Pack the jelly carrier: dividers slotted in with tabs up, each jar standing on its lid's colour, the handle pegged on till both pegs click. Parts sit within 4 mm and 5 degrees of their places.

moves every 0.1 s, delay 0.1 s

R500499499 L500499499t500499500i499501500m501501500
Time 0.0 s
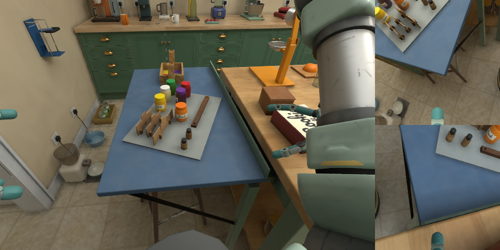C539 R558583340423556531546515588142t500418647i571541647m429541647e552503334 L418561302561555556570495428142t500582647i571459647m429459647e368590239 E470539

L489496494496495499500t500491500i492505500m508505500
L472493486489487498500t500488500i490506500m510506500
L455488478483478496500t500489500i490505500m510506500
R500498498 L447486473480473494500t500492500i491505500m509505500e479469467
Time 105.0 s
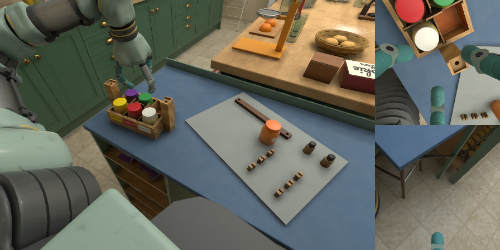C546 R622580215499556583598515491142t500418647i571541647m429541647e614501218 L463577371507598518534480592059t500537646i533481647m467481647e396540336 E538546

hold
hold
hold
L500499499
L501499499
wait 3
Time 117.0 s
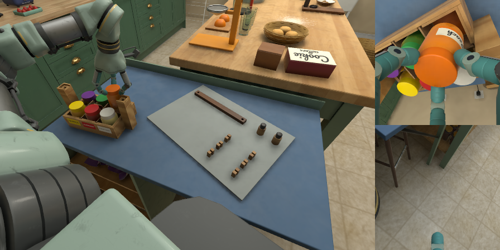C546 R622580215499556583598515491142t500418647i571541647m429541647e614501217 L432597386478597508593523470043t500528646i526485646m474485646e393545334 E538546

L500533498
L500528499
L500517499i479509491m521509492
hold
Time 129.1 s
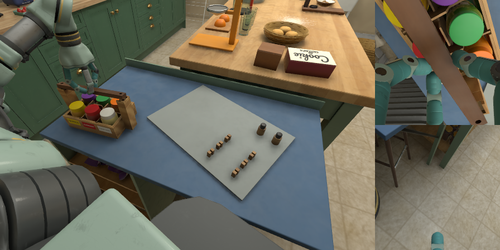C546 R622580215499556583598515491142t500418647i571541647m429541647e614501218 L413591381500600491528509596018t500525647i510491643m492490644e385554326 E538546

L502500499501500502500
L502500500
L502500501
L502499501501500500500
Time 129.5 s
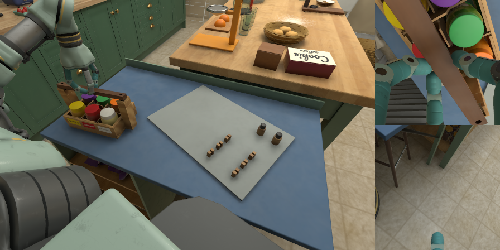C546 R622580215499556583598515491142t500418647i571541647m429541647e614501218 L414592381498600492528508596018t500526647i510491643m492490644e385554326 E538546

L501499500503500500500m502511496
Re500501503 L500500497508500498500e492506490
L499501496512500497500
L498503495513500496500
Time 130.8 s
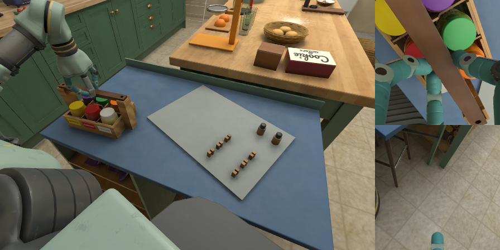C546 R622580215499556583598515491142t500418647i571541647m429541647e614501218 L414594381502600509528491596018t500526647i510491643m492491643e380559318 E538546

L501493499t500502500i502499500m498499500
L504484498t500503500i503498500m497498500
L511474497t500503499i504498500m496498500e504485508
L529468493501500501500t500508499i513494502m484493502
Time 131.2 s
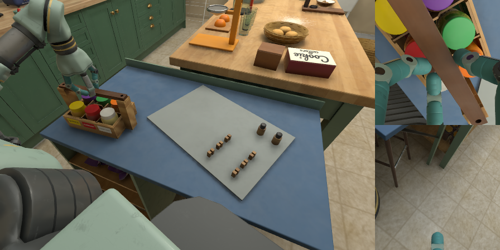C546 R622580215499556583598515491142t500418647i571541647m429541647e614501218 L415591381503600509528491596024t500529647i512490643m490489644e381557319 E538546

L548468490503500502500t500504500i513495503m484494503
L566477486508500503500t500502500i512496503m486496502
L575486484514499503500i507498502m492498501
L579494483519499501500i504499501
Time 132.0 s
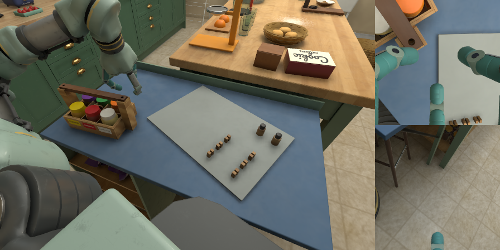C546 R622581215499556583598515491142t500418647i571541647m429541647e615502218 L458582373501593538527463589049t500534647i528484646m472483646e394546335 E538546

L579499485507502489500
L579499485501502488500
L579499485499502489500
L578499485497502489500
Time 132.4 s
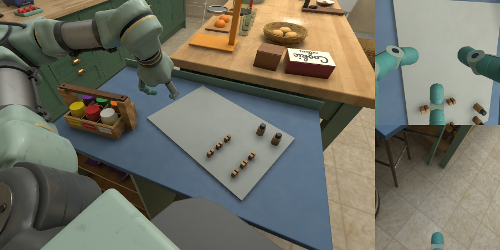C546 R622581215499556583598515491142t500418647i571541647m429541647e615502218 L482582369511588546524453585049t500534647i528484646m472483646e406541344 E538546

L578499485497502489500
L578499485496502490500e565496523
L578499485497502490500e566498519
L578499486497503491500e567500515
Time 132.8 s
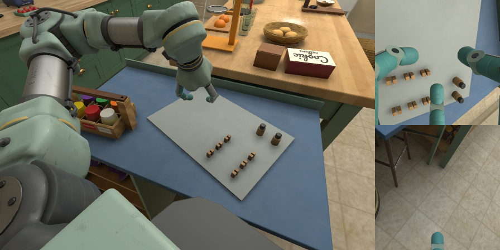C546 R622580215499556583598515491142t500418647i571541647m429541647e614502218 L513582363524588541520454586049t500534647i528484646m472483646e434538355 E538546

L578498486496502491500e568503511
L578498486495502493500
L578499486492501496500
L579500486488502502500
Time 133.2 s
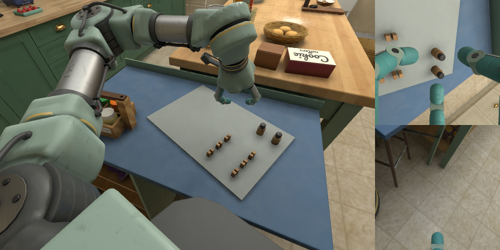C546 R622580214499556583598515491142t500418647i571541647m429541647e614501218 L540581358533587536518457588049t500534647i528484646m472483646e458538358 E538546

L578505487484501508500
L569518489482501514500
L558534491481500518500
L539550495482500520500
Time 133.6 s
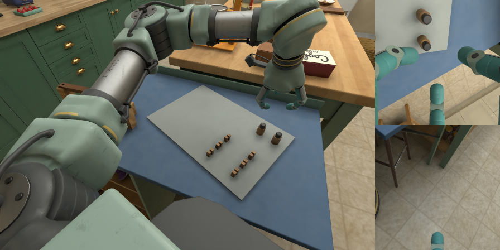C546 R621580214499556583598515491142t500418647i571541647m429541647e613501218 L566585353523595519523476594049t500534647i528484646m472483646e487538352 E538546

L522559498484500519500
L507554501489499514500
L500542501494499508500
L498524501
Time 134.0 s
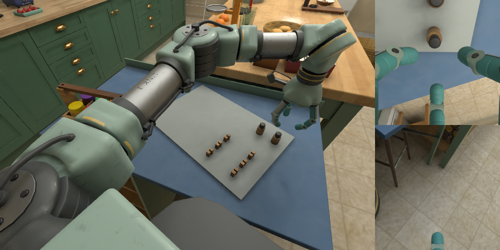C546 R621580214499556583598515491142t500418647i571541647m429541647e613501218 L573604351502600501525499597049t500534647i528484646m472483646e502546345 E538546

L498510500500500501500
hold
hold
hold
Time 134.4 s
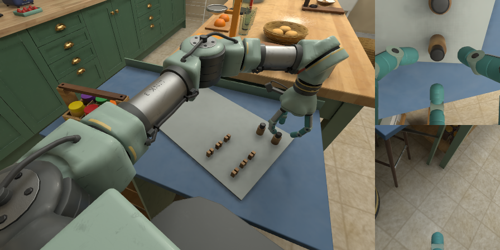C546 R621580214499556583598515491142t500418647i571541647m429541647e613501217 L573609351500600500525500597049t500534647i528484646m472483646e503548345 E538546

hold
hold
L498499500
L497499501
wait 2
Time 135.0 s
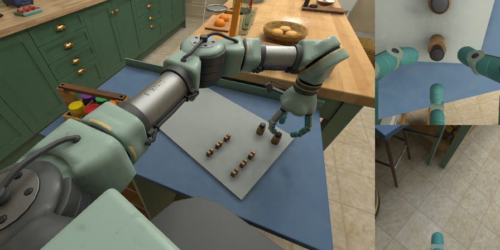C546 R621580214499556583598515491142t500418647i571541647m429541647e613501218 L573609351500600500525500597049t500534647i528484646m472483646e503548345 E538546

hold
L498507500t500498500i499501500m500501500
L498514500t500495500i496502500m503503500
L498519500t500495500
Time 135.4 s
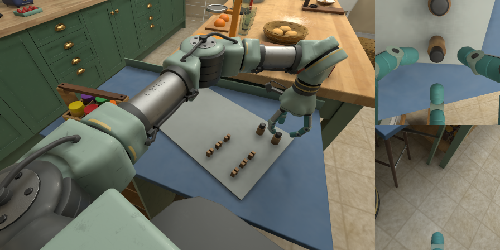C546 R621580214499556583598515491142t500418647i571541647m429541647e613501218 L573610352500600500525500597049t500533647i528484646m472483646e503548345 E538546

L498517500t500495500i496502500m503502500
L498511499t500495500i496502500m504502500
Lt500496500i496502500
Lt500497500m504502500
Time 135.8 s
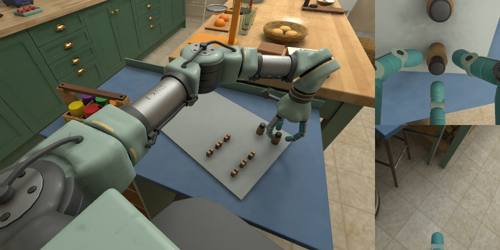C546 R621580214499556583598515491142t500418647i571541647m429541647e613501217 L573616351500600500525500597036t500525647i522487647m477486646e503552345 E538546

L499499500t500497499i497502499
Lt500494498i493504497m507504498
Lt500499500i500500501m501501500
Lt500498501i498501501m502501501
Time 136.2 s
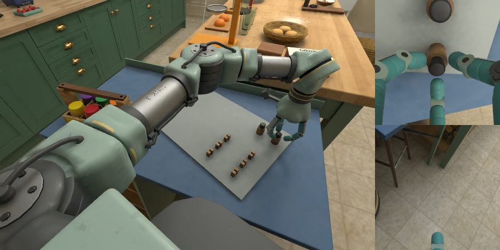C546 R621580214499556583598515491142t500418647i571541647m429541647e613501218 L573616352500600500525500597027t500521646i518489646m481489646e503553345 E538546

Lt500498501i499501501m502501501
Lt500496500i496502500
Lt500495500i496503500m504502500
Lt500495500i496502500m504502500
Lt500495500i496502500m504502500
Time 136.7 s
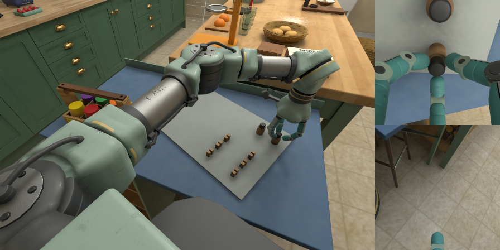C546 R621580214499556583598515491142t500418647i571541647m429541647e613501218 L573616352500600500525500597020t500517647i515491647m484490647e503553345 E538546

Lt500500499i500501500m504503500
Lt500501500m504503500
Lt500492497i491506495m508505496
Lt500478489i474514483m523513484
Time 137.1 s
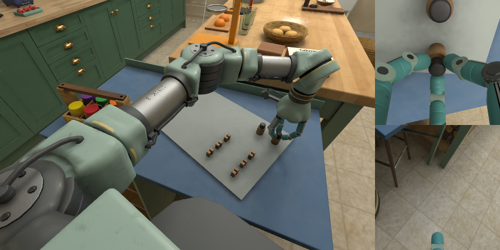C546 R621580214499556583598515491142t500418647i571541647m429541647e613501218 L573616352500600500525500597017t500517647i515492647m487493647e503553345 E538546

L498497499t500471483i467518474m530517475
L498487499
L498473500t500475484
L499454500i469519475
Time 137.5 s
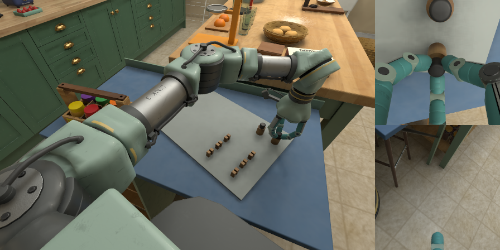C546 R621580214499556583598515491142t500418647i571541647m429541647e613501217 L573614351500600500525500597012t500513646i513492646m488493646e503550345 E538546

L497440500
L492430500
L484428502500498500500
L467435505499496500500
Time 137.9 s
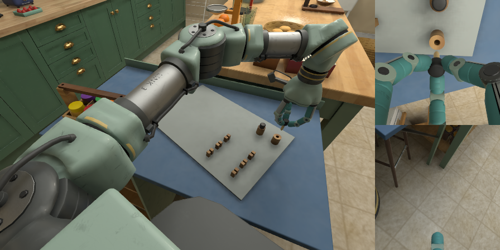C546 R621580214499556583598515491142t500418647i571541647m429541647e613501217 L572598352500600501525500597012t500513646i513492646m488493646e502540345 E538546

L451447508499493500500
L436465510499491500500
L427480511500490500500t500474483i467520473m530518474e434494523
L423492512500490500500t500471480i464522468m533519469
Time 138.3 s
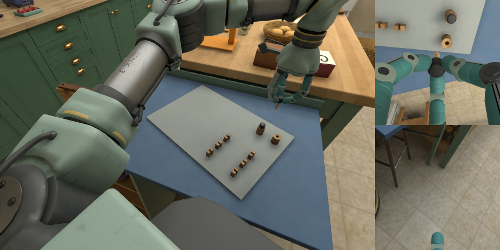C546 R621580214499556583598515491142t500418647i571541647m429541647e613501218 L556577355500600500517500599012t500513646i513492646m488493646e482527351 E538546

L422497512500490500500t500468477i461523463m536521465
L423499512499489501500t500467475i460524460m537522462
L423499512499489501500
L423499512500489501500
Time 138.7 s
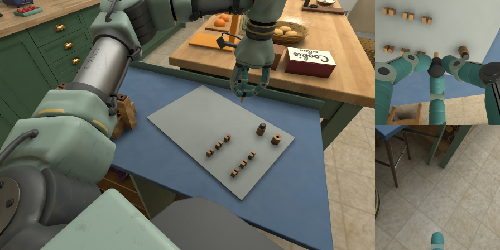C546 R622580214499556583598515491142t500418647i571541647m429541647e614501217 L530577359500600500504500600012t500513646i513492646m489493645e457530356 E538546

L422499512500490500500
L422499512500490500500t500472481i464522468m533519470
L423499512499490500500t500476485i469520475m528516477
L423499511500489501500
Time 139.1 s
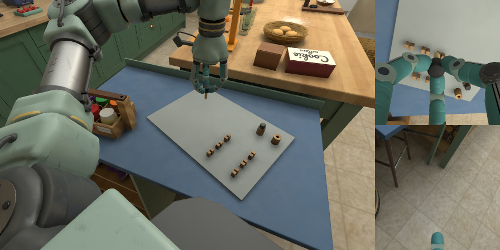C546 R622580214499556583598515491142t500418647i571541647m429541647e614501217 L507577363501600500493500600012t500513645i513492646m489493645e438531355 E538546

L424499511500489501500t501475484i467521473m530517475
L423499511500489501500t501472481i464522468m533519470
L424499512500490500500t501469478i461524463m536521465
L423499512500490500500t501467476i460524460m537522462
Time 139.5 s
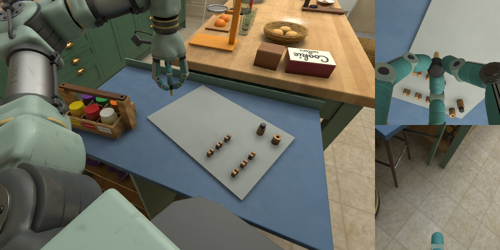C546 R622580214499556583598515491142t500418647i571541647m429541647e614501218 L478577368500600500479500598012t500513646i513492646m489493645e410536345 E538546

L424500512500490501500
L429502511500490501500t501468476
L437506509500491501500
L453511507500493501500
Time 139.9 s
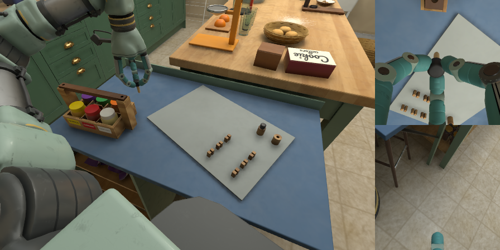C546 R622580215499556583598515491142t500418647i571541647m429541647e614501218 L452578373501600500468500595012t500513645i513492646m489493645e395543336 E538546

L469513504500495501500
L485510502t501472481i464522467m533519470
Lt501477486i469520475m528516477
L499500499t501477486
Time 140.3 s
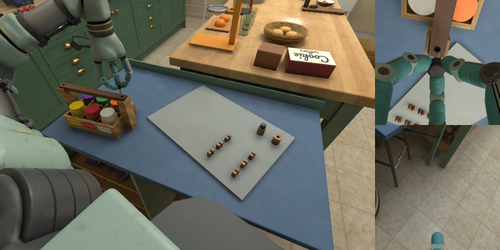C546 R622580215499556583598515491142t500418647i571541647m429541647e614501218 L442582375500600499462501593012t500513645i513492646m489493645e391547332 E538546

Lt501476486
hold
hold
hold
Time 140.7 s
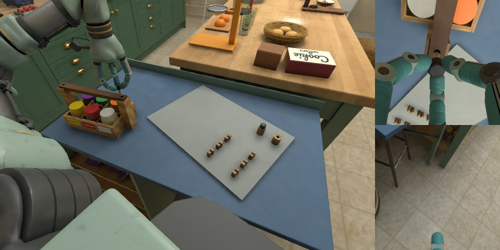C546 R622580215499556583598515491142t500418647i571541647m429541647e614501218 L442582375500600500462500593012t500513646i513492646m489493645e391547332 E538546

L501498498
hold
Lt501476485
hold
hold
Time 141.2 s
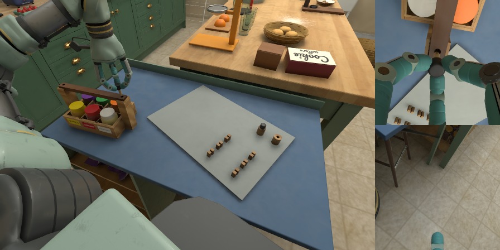C546 R622580215499556583598515491142t500418647i571541647m429541647e614501218 L442582375500600500462500593012t500513646i513492646m489493645e391547332 E538546

L501501499501500501500
L502504499502500502500
L502507498t501475485
L501508498t501475485
L500509498t501475485
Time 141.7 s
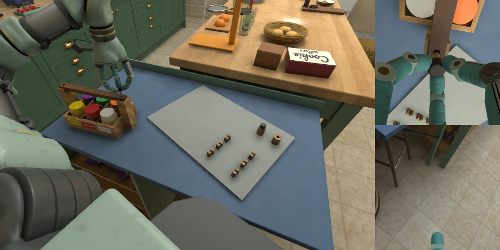C546 R622580215499556583598515491142t500418647i571541647m429541647e614501218 L443584375498600501462498593012t500513646i513492646m489493645e391547333 E538546

L499509499t501476485
Lt501475485
L500503499t501474483i467520472m530516475
Lt501471480i464522467m533518470
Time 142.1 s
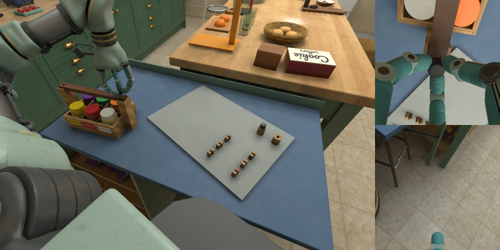C546 R622580215499556583598515491142t500418647i571541647m429541647e614501218 L443587375498600502462498593012t500513646i513492646m489493645e391548332 E538546

Lt501468477i461523462m536520465
Lt501467476i460524460m537521463
Lt501474483i467520472m530517474
Lt500491495i487508493m512507493
L500498498t500501500i501500500m499500500
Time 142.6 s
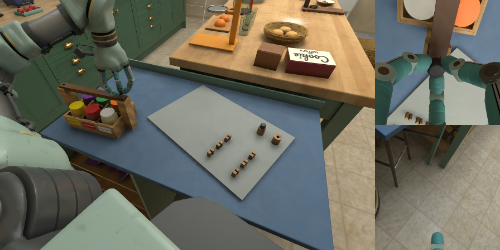C546 R622580215499556583598515491142t500418647i571541647m429541647e614501218 L443587375498600501462498593012t500513646i514492646m489493645e391548332 E538546

L500497499t500502500i502499500m498499500
L499495499t500503500i502499500m498498500
L499491499t500503500i502499500m498498500
L499486499499500499500i502499500m498499500
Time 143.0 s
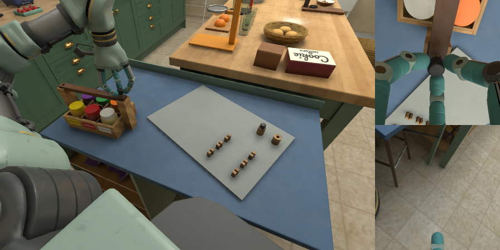C546 R622580215499556583598515491142t500418647i571541647m429541647e614501218 L442586375498600501462498593019t500517646i517491647m486491646e391548332 E538546

L499484499499500498500
L499485499499500498500t500502500m498499500
Lt500502500m498499500
hold
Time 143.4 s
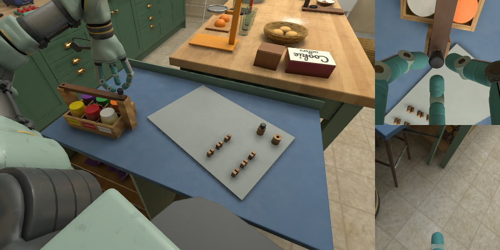C546 R622580215499556583598515491142t500418647i571541647m429541647e614501218 L442582375500600500462500593023t500519646i518490647m484490646e391547332 E538546

Lt500501500m498500500
Lm499500501
hold
Lt500497500i496502500m502502500
Lt500496501m504503500
Li496502500m505503500
Lt500496500i495503500m504502500
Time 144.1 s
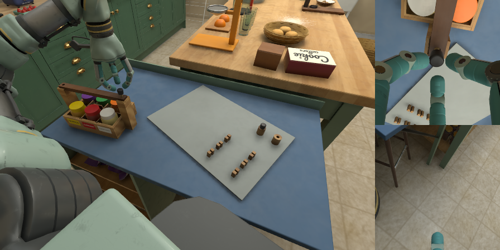C546 R622580215499556583598515491142t500418647i571541647m429541647e614501218 L442581375500600500462500593021t500518646i516491647m484491647e391546333 E538546

Lt500494500m505502500
Li495503500m505503500
Lt500495500i495503500
Lt500495500i495503500m505503500
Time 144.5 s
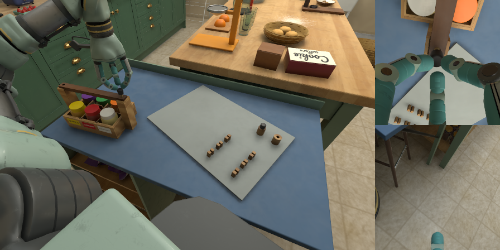C546 R622580215499556583598515491142t500418647i571541647m429541647e614501218 L442581375500600500462500593008t500512647i511494647m490494647e391546332 E538546

Lt500495500i495503500m505503500
Lt500495500i495503500m505503500
Lt500495497i493504496m507504496
L500503499t500494497i493504496m507504496
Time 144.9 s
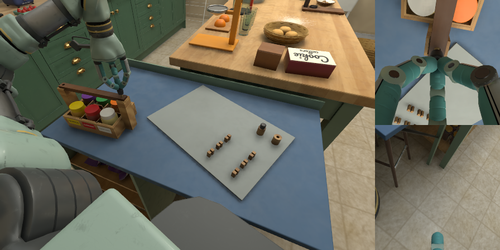C546 R622580215499556583598515491142t500418647i571541647m429541647e614501218 L442581375500600500462500593000t500508648i507496648m493496648e391546332 E538546

L500508499i493504496
L500513498
L499515498
L499516498
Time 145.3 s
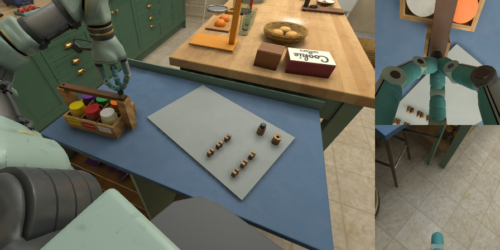C546 R622580215499556583598515491142t500418647i571541647m429541647e614501218 L442583375500600500462500593000t500507647i506497647m493497647e391547332 E538546

L499518499
L499515500
Lt500495497i494501497
Lt500492496i492503496m509504495
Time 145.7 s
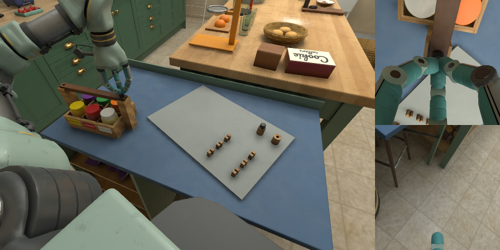C546 R622580215499556583598515491142t500418647i571541647m429541647e614502219 L443587375500600501462499593000t500508647i505498646m493497647e391548333 E538546

hold
Lt500491496i493504497
L498508499t500491497
L498503499t500496498i498501499m505502497
L498498499t500506499i507496501m496496499
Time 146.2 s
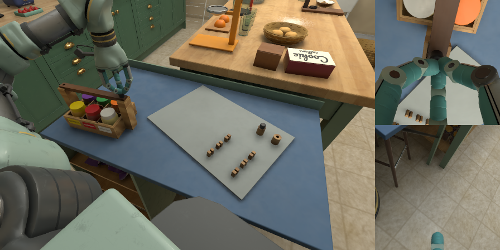C546 R622580215499556583598515491142t500418647i571541647m429541647e614502219 L443587375500600501462499593000t500508647i504497645m493497647e391548333 E538546

L498497498t500512499i513493501m490493499
L498496498t500512500i513493502
Li511494501
Li505497501
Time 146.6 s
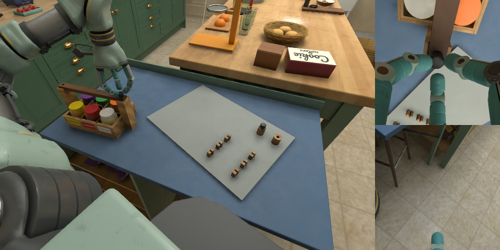C546 R622580215499557583598515491142t500418647i571541647m429541647e614501218 L442586374500600500462500593022t500520647i516491646m484491646e390548331 E538546

L500500499
L500503500
L500506500
L500507499i499500500
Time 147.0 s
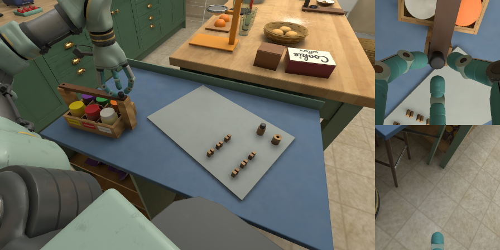C546 R622580215499556583598515491142t500418647i571541647m429541647e614501218 L442587375500600500462500593025t500521647i518489647m483490646e390548332 E538546

L500507498
L500506498
hold
hold
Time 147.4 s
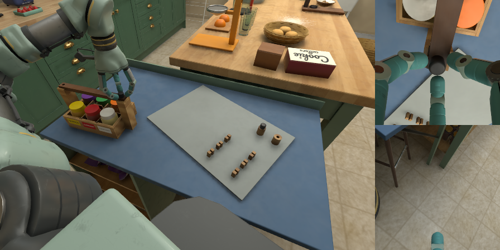C546 R622580215499556583598515491142t500418647i571541647m429541647e614501218 L442590375500600500462500593024t500521647i518489647m483490646e390549331 E538546

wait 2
Lt500495500i496503500m504502500
hold
Lt500495500i496503500
Lt500499500i499500500m504502500
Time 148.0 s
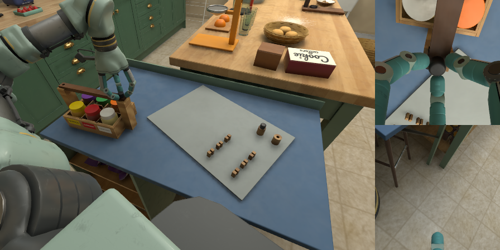C546 R622580215499556583598515491142t500418647i571541647m429541647e614501218 L442590375500600500462500593019t500517647i516491647m485491646e390549331 E538546

Lm504502500
Lm504502500
Lt500497499i497502499m500500499
hold
L499497499
L499495499m501501499
